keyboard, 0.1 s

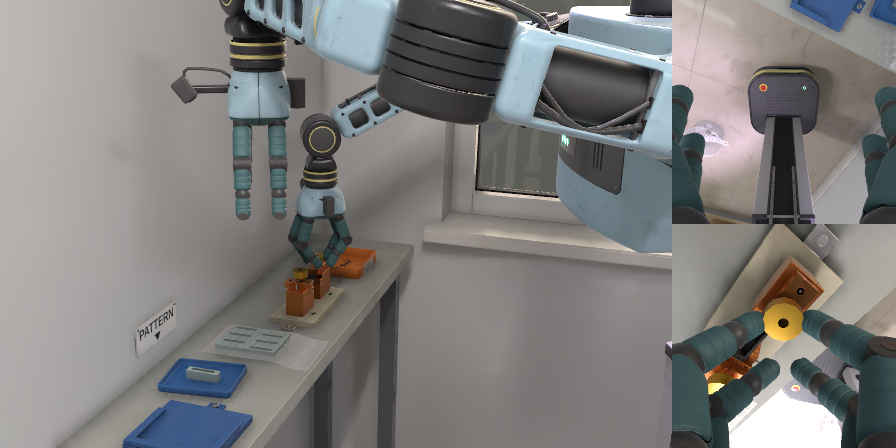R -25 529 1467, 0 100 0, 94 0 35, 20, tips 18 -18 131, 19 18 131, -19 12 129, -19 -11 129. L -81 258 933, 0 100 0, -8 0 100, 112, tips 19 66 131, 19 -66 131, -19 -66 131, -19 66 131. Base. Camera 618, 0 30 95, 100 -1 0

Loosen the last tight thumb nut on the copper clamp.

R> q1 x16 thumb 0 1 -1 index 0 -2 -1 middle 0 -2 -1 ring 0 1 0
